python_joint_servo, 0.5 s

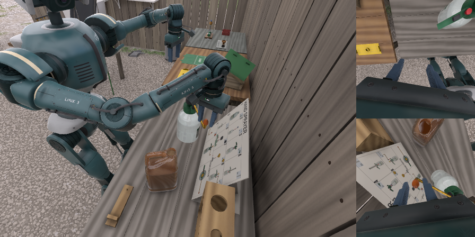R joints 81 3 -52 52 57 -112 150, 588 -70 308, 0 -1 -100, -93 36 0, 36. L joints 93 74 -74 119 -79 108 -150, 359 326 345, -2 1 -100, -30 -96 0, 59. Torso joints 437. Base. Camera 594 -553 746, -16 72 -68, 97 25 3
right.servo_j([1.405, 0.059, -0.900, 0.906, 0.996, -1.962, 2.613])
right.gripper.move(0.036)
left.servo_j([1.630, 1.290, -1.283, 2.084, -1.372, 1.877, -2.615])
left.gripper.move(0.059)
torso.move(0.437)
base.move(0.000, 0.000, 0.000)

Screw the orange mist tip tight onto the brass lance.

right.servo_j([1.464, 0.195, -0.943, 1.144, 1.139, -2.010, 2.670])
right.gripper.move(0.048)
left.servo_j([1.625, 1.292, -1.286, 2.088, -1.376, 1.871, -2.614])
torso.move(0.440)
